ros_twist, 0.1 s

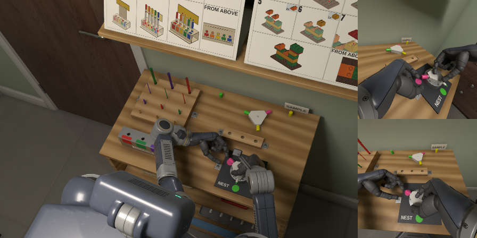R 437 -47 63, -9 60 -80, 92 -25 -29, 12, tips 16 26 124, 16 64 124, 6 44 74, -10 40 66, -22 39 60. L 468 23 42, -38 -72 -57, -88 47 0, 11, tips 15 -29 124, 15 -65 125, 6 -43 74, -10 -40 66, -21 -39 59. Base. Camera -105 -265 1445, 41 30 -86, 38 -91 -14

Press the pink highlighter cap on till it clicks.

right_twist: {linear: {x: 0.000, y: 0.000, z: 0.000}, angular: {x: 0.00, y: 0.00, z: 0.00}}
right_gripper: {position: 0.019}
right_thumb: {thumb_x: 0.000, thumb_y: 0.000, thumb_z: 0.000}
right_index: {index_x: 0.000, index_y: 0.000, index_z: 0.000}
right_middle: {middle_x: 0.000, middle_y: 0.000, middle_z: 0.000}
right_ring: {ring_x: 0.000, ring_y: 0.000, ring_z: 0.000}
right_little: {little_x: 0.000, little_y: 0.000, little_z: 0.000}
left_twist: {linear: {x: -0.014, y: -0.009, z: -0.002}, angular: {x: 0.00, y: 0.00, z: 0.00}}
left_gripper: {position: 0.011}
left_thumb: {thumb_x: 0.000, thumb_y: 0.000, thumb_z: 0.000}
left_index: {index_x: 0.000, index_y: 0.000, index_z: 0.000}
left_middle: {middle_x: 0.000, middle_y: 0.000, middle_z: 0.000}
left_ring: {ring_x: 0.000, ring_y: 0.000, ring_z: 0.000}
left_little: {little_x: 0.000, little_y: 0.000, little_z: 0.000}
cmd_vel: {linear: {x: 0.000, y: 0.000}, angular: {z: 0.00}}
